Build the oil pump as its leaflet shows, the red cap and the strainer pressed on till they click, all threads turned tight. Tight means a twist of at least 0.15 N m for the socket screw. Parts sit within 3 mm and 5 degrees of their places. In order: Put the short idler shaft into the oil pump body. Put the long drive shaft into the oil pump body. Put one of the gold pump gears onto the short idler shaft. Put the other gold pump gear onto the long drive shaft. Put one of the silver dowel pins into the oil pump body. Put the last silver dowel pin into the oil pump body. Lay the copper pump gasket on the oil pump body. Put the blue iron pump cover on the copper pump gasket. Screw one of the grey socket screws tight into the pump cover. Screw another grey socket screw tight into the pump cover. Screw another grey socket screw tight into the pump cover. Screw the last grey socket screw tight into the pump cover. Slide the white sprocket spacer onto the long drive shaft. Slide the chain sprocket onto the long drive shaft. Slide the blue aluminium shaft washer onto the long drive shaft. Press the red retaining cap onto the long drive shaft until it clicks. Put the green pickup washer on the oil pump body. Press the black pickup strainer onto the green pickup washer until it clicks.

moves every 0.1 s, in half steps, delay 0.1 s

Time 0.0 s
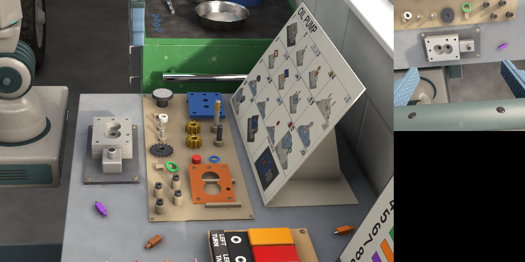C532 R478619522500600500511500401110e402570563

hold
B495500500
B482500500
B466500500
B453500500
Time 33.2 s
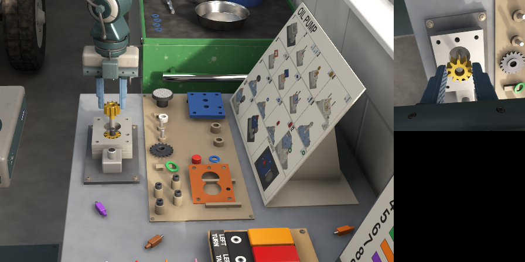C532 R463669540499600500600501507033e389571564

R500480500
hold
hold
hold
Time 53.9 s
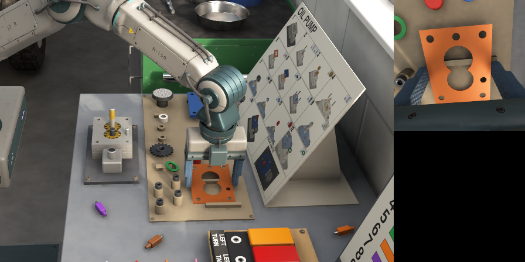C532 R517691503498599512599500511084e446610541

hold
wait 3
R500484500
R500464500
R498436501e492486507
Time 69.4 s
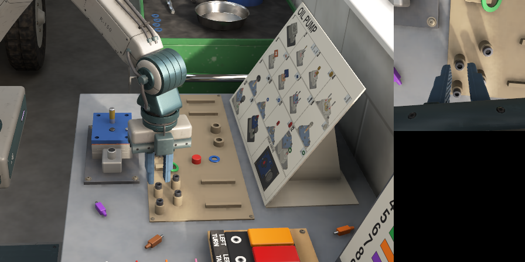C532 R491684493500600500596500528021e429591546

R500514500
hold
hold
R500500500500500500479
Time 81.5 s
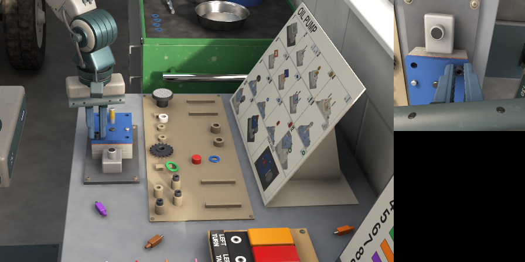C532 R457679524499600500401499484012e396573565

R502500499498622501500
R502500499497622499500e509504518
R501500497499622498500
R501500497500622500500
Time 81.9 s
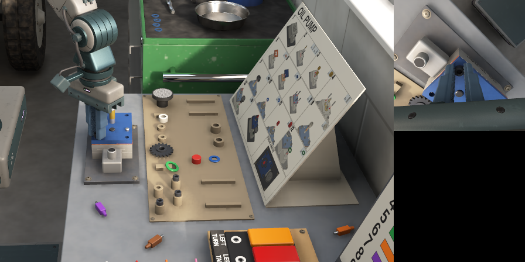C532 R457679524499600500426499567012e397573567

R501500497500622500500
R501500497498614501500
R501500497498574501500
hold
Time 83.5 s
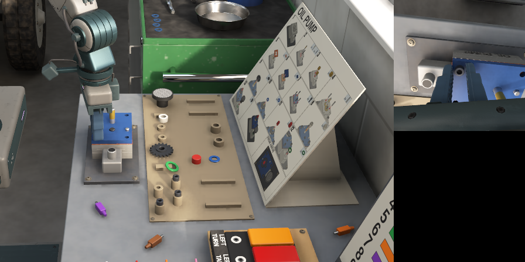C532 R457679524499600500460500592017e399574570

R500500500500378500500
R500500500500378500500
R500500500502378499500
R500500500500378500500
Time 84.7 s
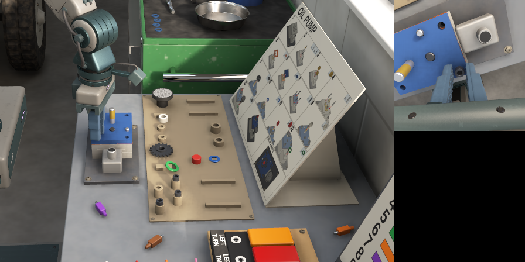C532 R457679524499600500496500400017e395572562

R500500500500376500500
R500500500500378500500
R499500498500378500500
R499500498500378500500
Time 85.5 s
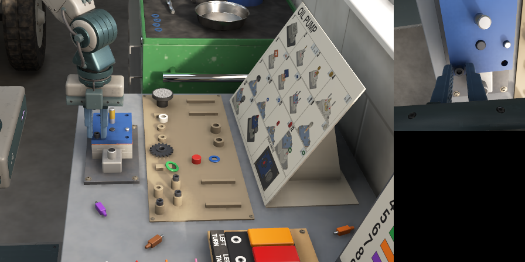C532 R457679524499600500598501518017e393572560

R500500500502428499500
R500500500500472500483
R500500500
hold
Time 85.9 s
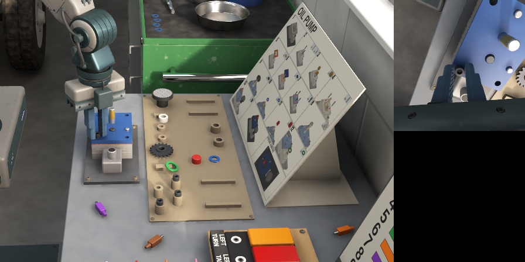C532 R457679524499600500581501558012e393572559

hold
R500500500500510500500
R500500500500550500500
R500500500500594500500
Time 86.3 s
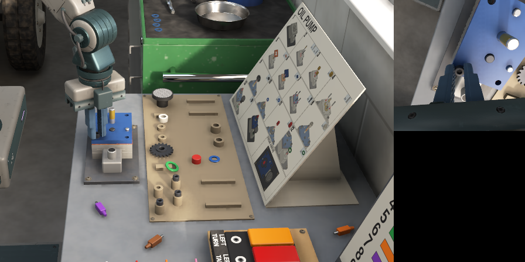C532 R457679524499600500585500553012e393572560

R500502500500618500500
R500502500500622500500
R500502500500622500500
R500502500500622500500e506500511
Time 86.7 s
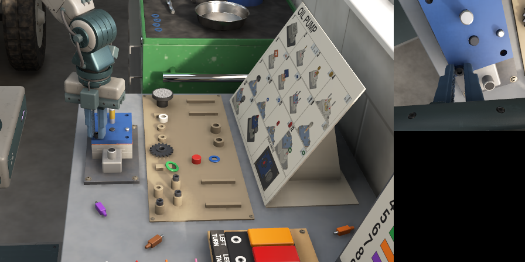C532 R457679524500600500596500472012e393572560

R500502500500622500500
R501500502500622500500
R501500502500622500500
R503500501500622500500
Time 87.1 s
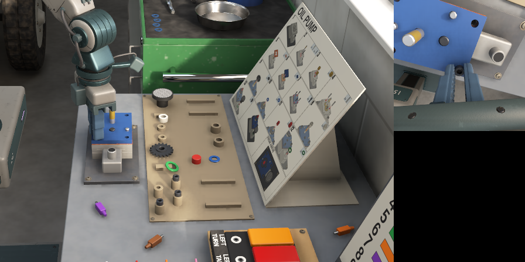C532 R457679524500600500538500407012e394572562

R503502501500624500500
R502502499500624500500
R502500499500622500500
R502500499500622500500
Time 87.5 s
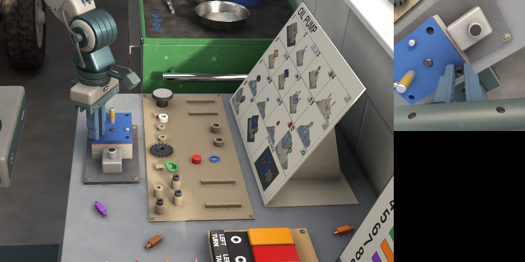C532 R457679524499600500451499413012e395572563

R502500499500622500500
R502500499500622500500
R502500499500622500500e509502514
R502500499498622501500
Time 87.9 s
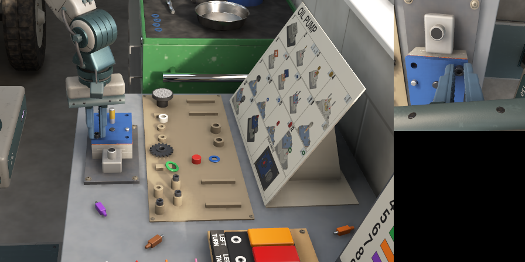C532 R457679524499600501401499484012e396573564

R502500499498622501500
R502500499499622498500
R501500497499622498500
R501500497500622500500
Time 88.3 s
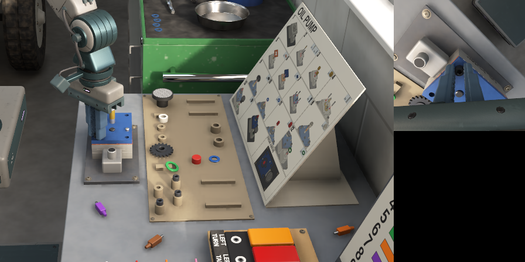C532 R457679524499600500425499567012e397573567

R501500497500622500500e517506524
R501500497498614501500
R501500497498574501500
hold
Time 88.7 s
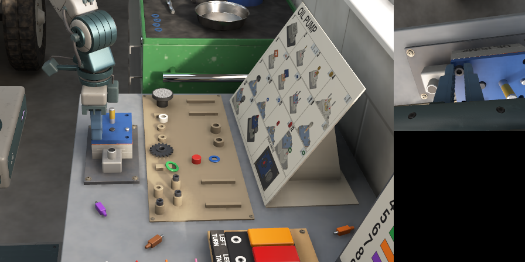C532 R457679524499600500499500600012e400574571

hold
hold
R502500499499500498510
R502500499499500498505
hold
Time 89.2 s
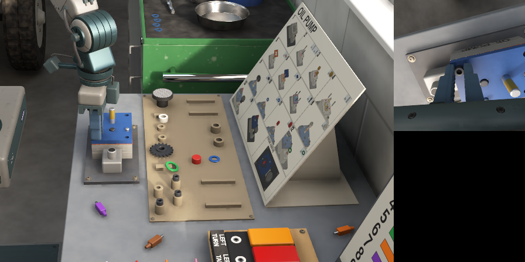C532 R457679524499600500505500600013e401574572

hold
R498500501500472500500
R500500500500424500500
R499500498500390500500
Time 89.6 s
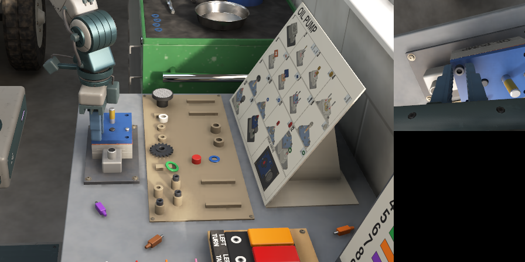C532 R457679524500600500498500600017e400574572

R499500498500380500500
R500500500500378500500
R501500502500378500500
R500500500500378500500
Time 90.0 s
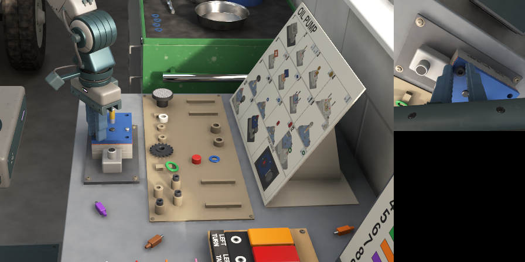C532 R457679523500600500424500565017e398573567

R500500500500378500500
R500500500500378500500
R501500502500378500500
R498500501500378500500
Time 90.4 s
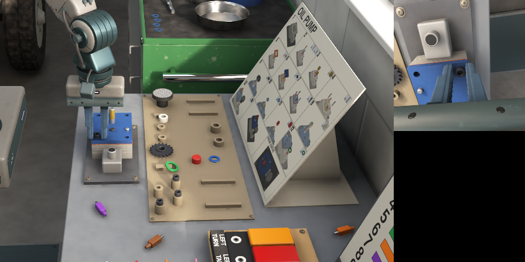C532 R457679524500600500402500482017e396573565

R498500501500378500500
R500500500500378500500
R500500500500378500500
R500500500500378500500
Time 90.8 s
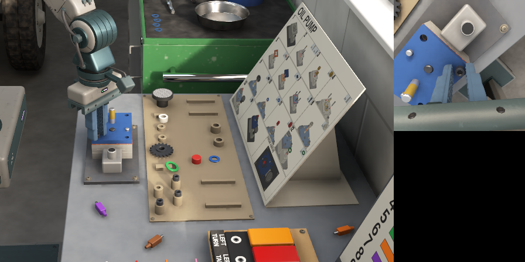C532 R457680524500600500453500412017e395572563

R500500500500376500500
R500500500500376500500
R499498498500378500500
R499498498500378500500
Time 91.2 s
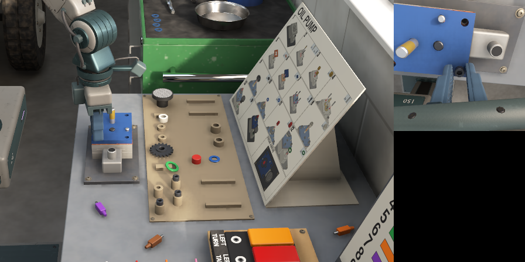C532 R457680524499600500540500408017e394572562

R500500500500378500500
R500502500500378500500
R500500500500378500500
R500500500500378500500
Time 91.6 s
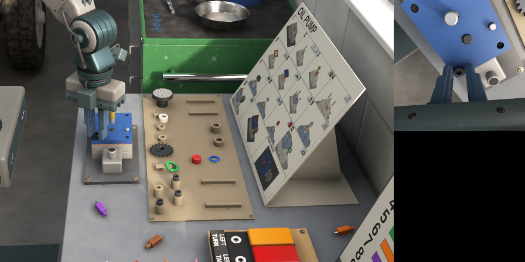C532 R457680524499600500597501474017e394572560

R500500500500378500500
R499500498500404500500
R500500500500452500500
R500500500500488500483
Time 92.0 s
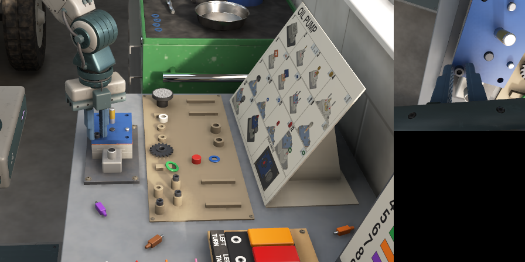C532 R457680524499600500585501553017e393572559

hold
hold
hold
R500500500499526498500
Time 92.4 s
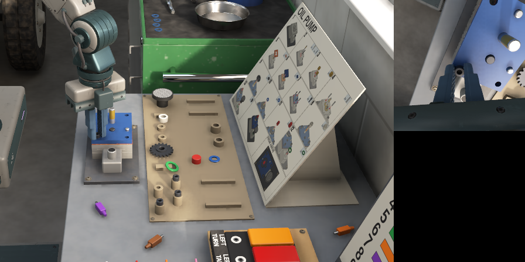C532 R457680524499600500582501558012e393572559

R500500500499574498500
R500500500500608500500
R500500500500620500500
R500500500500622500500
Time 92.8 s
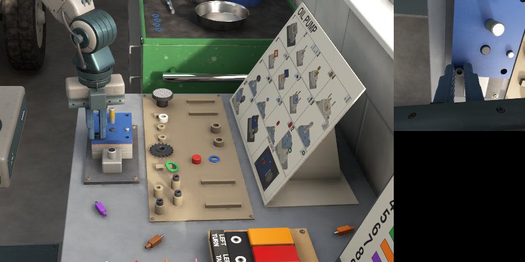C532 R457680524499600500599501516012e393572560

R500500500500624500500
R500500500500624500500
R501500502500622500500e508502512
R503500501500622500500
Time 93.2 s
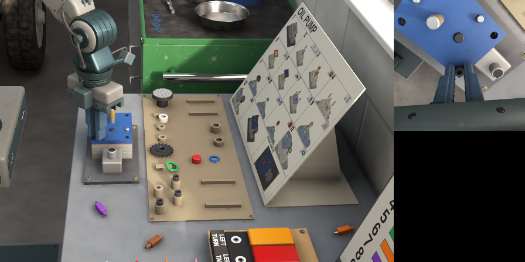C532 R457680524499600500574500433012e394572561

R503500501500622500500
R503500501500622500500
R502500499500622500500
R502500499499622498500
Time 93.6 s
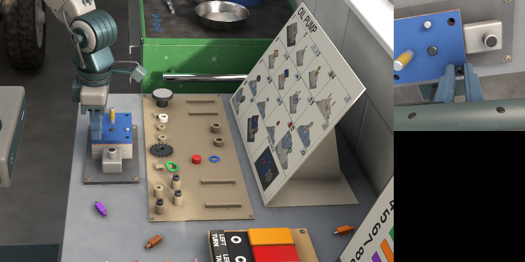C532 R457680524499600500494500400012e395572563

R502500499499622498500
R502500499500622500500
R504500499500622500500
R504500499500622500500
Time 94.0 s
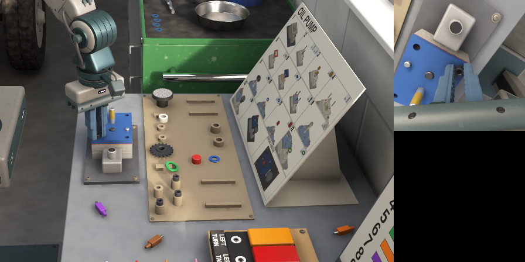C532 R457680524499600500418499442012e396573564

R504500499498622501500
R504500499498622501500
R502500499497624499500e508502516
R501500497499624498500
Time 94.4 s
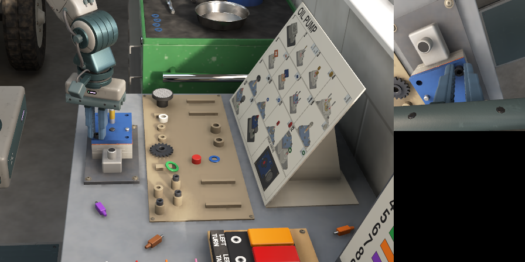C532 R457680524498600500404498528012e397573566

R501500497499622498500
R501500497500622500500
R501500497498622501500
R501500497498596501500
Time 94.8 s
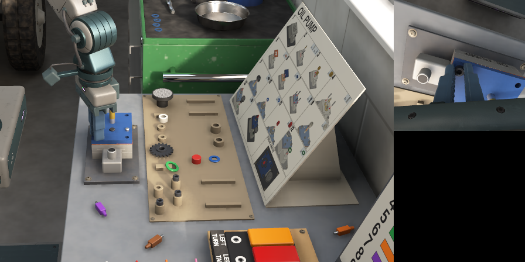C532 R457680524499600501462499592012e399573569

R501500497499548498500
hold
hold
R502500499498500501510
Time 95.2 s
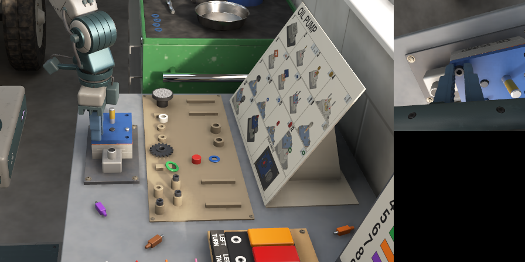C532 R457680524500600500505500600012e400574572

R502500499498500501505
R500500500500490500500
R499500498500448500500
R499500498500404500500
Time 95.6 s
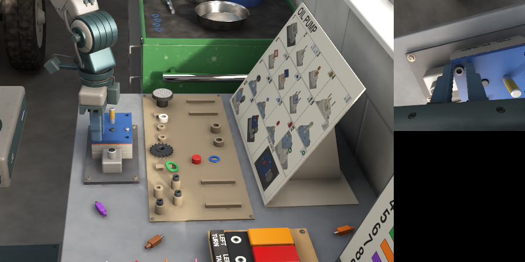C532 R457680524499600500503500600017e400574572

R500500500500382500500
R500498500500378500500
R500500500500378500500
R501500502501378502500
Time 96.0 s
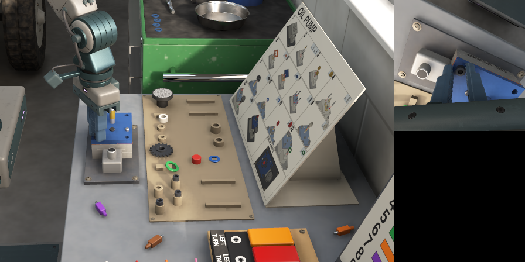C532 R457680523500600500432500573017e398573567

R501500502501378502500
R500500500500378500500
R499500498502378499500
R500500500502378499500
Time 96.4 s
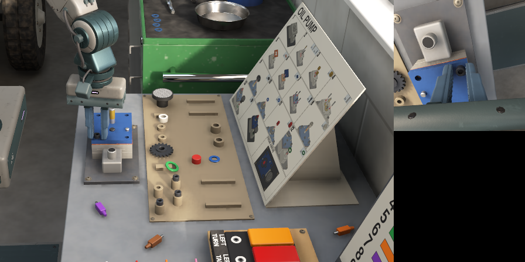C532 R457680524499600500400499492017e396573565

R500500500500378500500
R498500501500378500500
R498500501500378500500
R500500500500378500500
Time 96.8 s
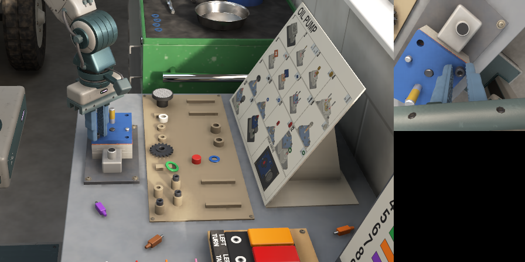C532 R457680524499600500443500418017e395572563

R500500500500378500500
R500500500500378500500
R500500500500378500500
R500500500500378500500
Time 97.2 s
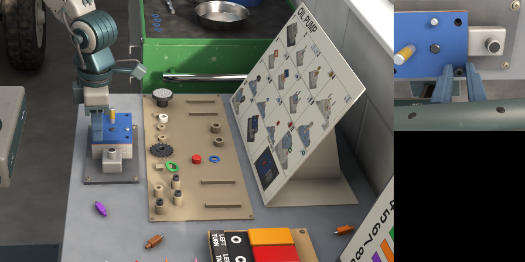C532 R457680524499600500529500404017e394572561

R499500498500376500500
R499500498500376500500
R500500500500378500500
R500500500500378500500
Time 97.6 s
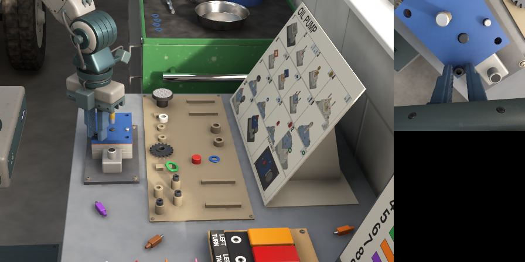C532 R457680523499600500593501463017e394572560

R500498500500378500500
R500500500500386500500
R500500500500428500500
R500500500500472500483
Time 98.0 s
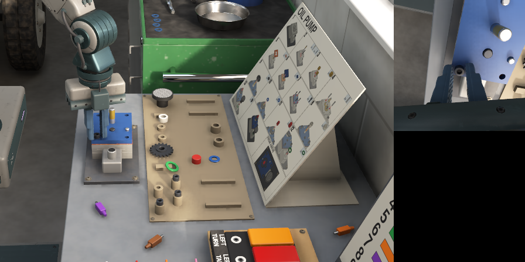C532 R457680524499600500588501548017e393572559

hold
hold
hold
R500500500500510500500
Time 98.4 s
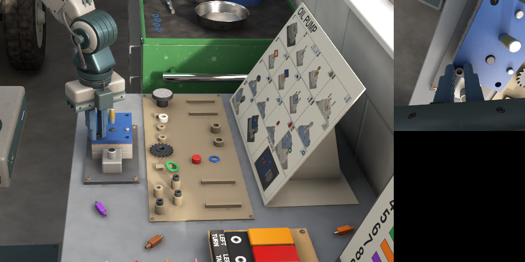C532 R457680524499600500581501558012e393572559

R500500500500550500500
R500500500500594500500
R500500500500618500500
R500500500500622500500
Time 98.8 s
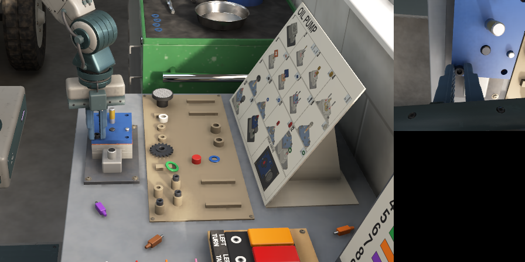C532 R457680524499600500599501516012e393572559

R500500500500622500500
R501500502500622500500e504500511
R503500501500622500500
R503500501500622500500
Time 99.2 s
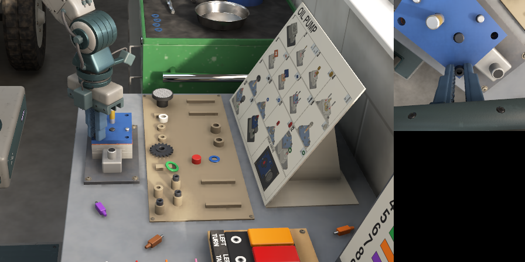C532 R457680524499600500574501433012e394572561

R503500501500622500500
R503500501498622501500
R503500501498622501500
R502500499499624498500
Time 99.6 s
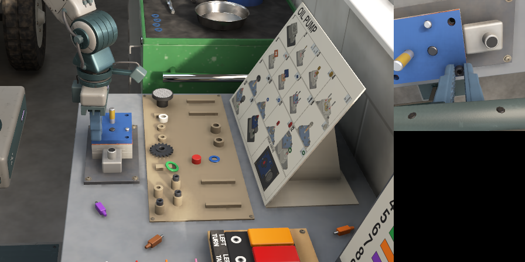C532 R457680524498600500494500400012e395572562

R504500499499624498500
R504500499499622498500
R504500499499622498500
R504500499499622498500
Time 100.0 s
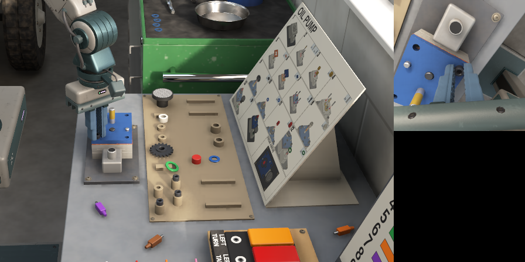C532 R457680524499600500418499443012e396573563

R504500499500622500500e510502516
R504500499500622500500
R504500499498622501500
R504500499497624499500
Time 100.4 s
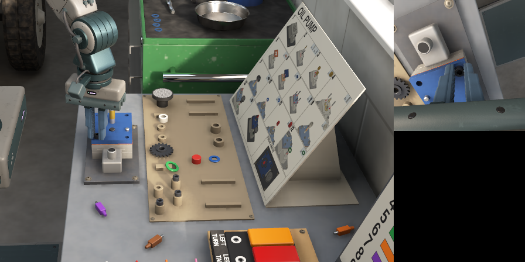C532 R457680524498600500404498528012e397573566

R504500499499624498500
R504500499499624498500
R501500497499622498500
R501500497497614499500e515506524
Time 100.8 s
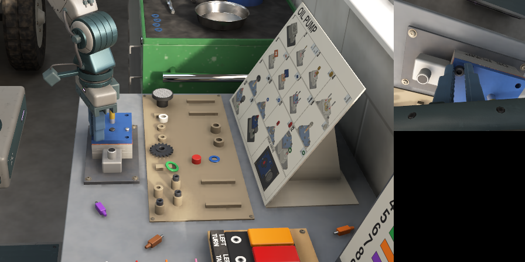C532 R457680524499600500462499592012e399573569

R501500497500574500500
R502500499500530500500
hold
hold
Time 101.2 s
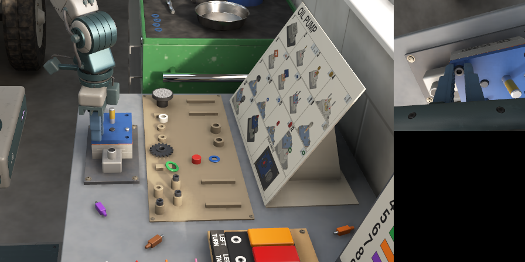C532 R457680524499600500505500600012e401574572

R501500497500500500510
R501500497500500500505
hold
hold
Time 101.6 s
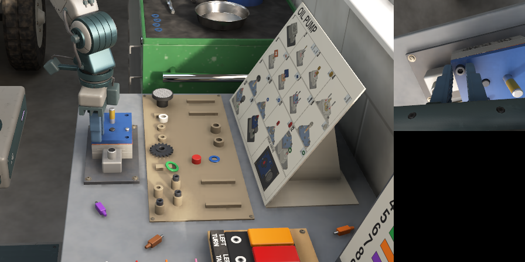C532 R457680523499600500505500600017e401574572

hold
hold
R498486501
R498474501
R500474500500498500500
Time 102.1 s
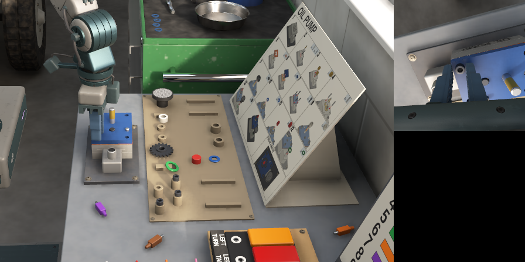C532 R457678523500600500505500600017e400574572

R504486499500494500500
R513494493500478500500
R521498488500458500505
R534500482500434500500
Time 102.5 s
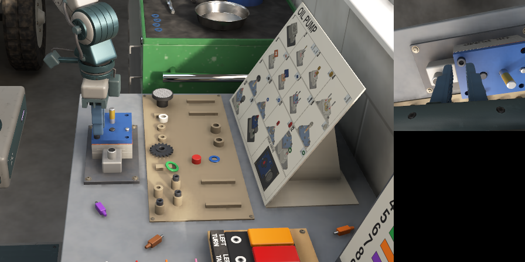C532 R459675522500600500494500600017e399573571

R544500476500414500508
R549500472500404500500
R549500472500402500503
R550500474500402500500
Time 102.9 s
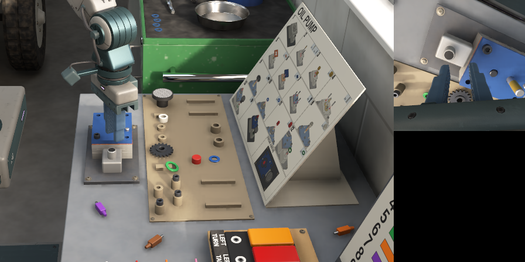C532 R468675517499600500436499577028e408576569

R550500474500402500504
R549502472500402500500
R549500472500402500503
R549500472500402500500
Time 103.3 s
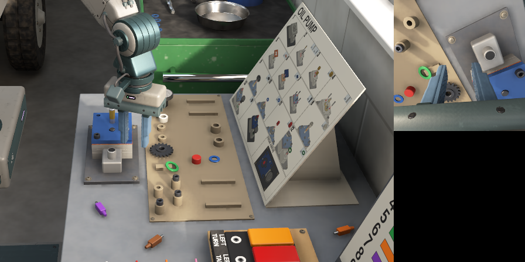C532 R479675512499600500401499516035e416580564

R549500472501402497500
R549500472502402499500
R549500472500402500500
R548500474500402500500
